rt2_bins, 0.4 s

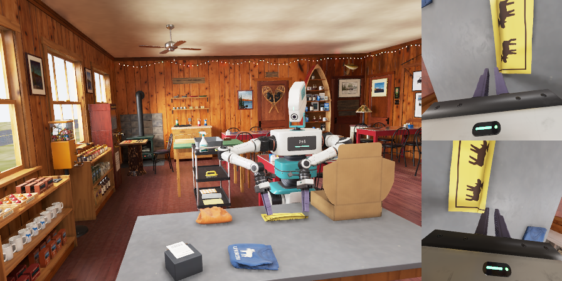R 494 -351 60, 37 14 -92, 93 1 38, 16. L 494 -139 60, 37 -14 -92, -93 0 -37, 16. Base. Camera 1912 -830 672, -98 12 -13, 12 99 -4

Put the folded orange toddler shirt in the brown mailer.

0 127 124 131 129 129 128 143 127 128 130 128 128 128 224 128 128 128
